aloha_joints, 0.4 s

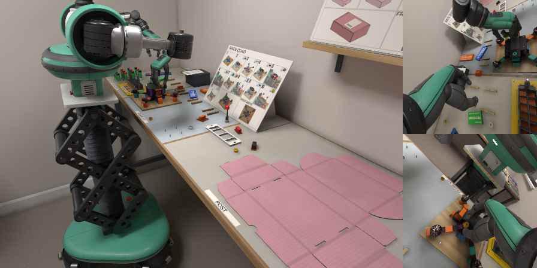R joints 84 -2 -91 74 115 -102 -114, 325 93 97, -1 1 -100, -98 -21 0, 22, tips 15 28 124, 24 65 125, 6 65 126, -10 41 66, -22 39 60. L joints 101 101 -94 118 112 -62 -39, 382 355 184, 0 0 -100, -63 77 0, 21, tips 15 -22 125, 15 -72 125, 6 -43 74, -10 -40 66, -22 -39 60. Torso joints 298. Base. Camera -97 -1147 494, 41 78 -47, 89 -46 -1
[1.755, 1.759, -1.640, 2.058, 1.959, -1.086, -0.673, 0.22, 0.015, -0.022, 0.125, 0.015, -0.072, 0.125, 0.006, -0.043, 0.074, -0.010, -0.040, 0.066, -0.022, -0.039, 0.060, 1.468, -0.029, -1.593, 1.289, 2.000, -1.781, -1.992, 0.23, 0.015, 0.028, 0.124, 0.024, 0.065, 0.125, 0.006, 0.065, 0.126, -0.010, 0.041, 0.066, -0.022, 0.039, 0.060, 0.298, 0.000, 0.000, 0.000]

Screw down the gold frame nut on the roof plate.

[1.756, 1.760, -1.640, 2.058, 1.960, -1.087, -0.674, 0.22, 0.015, -0.021, 0.125, 0.015, -0.072, 0.125, 0.006, -0.044, 0.074, -0.010, -0.040, 0.066, -0.021, -0.039, 0.060, 1.481, -0.052, -1.617, 1.274, 1.995, -1.797, -2.038, 0.23, 0.015, 0.028, 0.125, 0.024, 0.066, 0.125, 0.006, 0.065, 0.126, -0.010, 0.041, 0.066, -0.021, 0.039, 0.060, 0.298, 0.000, 0.000, 0.000]
